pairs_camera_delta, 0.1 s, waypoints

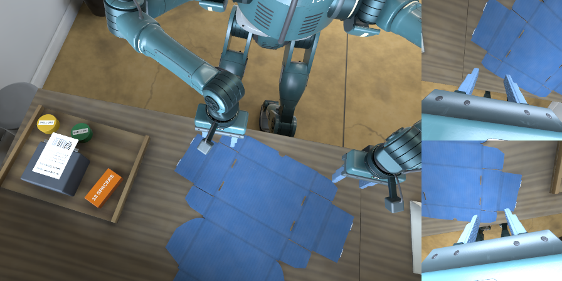R 23 -3 727, 0 41 91, -98 -18 8, 56. L 335 96 700, -6 40 92, -98 -21 3, 56. Base. Camera 828, 2 -36 -93

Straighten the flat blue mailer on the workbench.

R: position x=-9 y=+17 z=+12 rotation rx=-0.2 ry=+0.1 rz=+0.0 grip=-15 | L: position x=-13 y=+21 z=+12 rotation rx=-0.7 ry=-1.2 rz=+0.4 grip=-16 | base forward=+0 left=+0 turn_left=+0.0
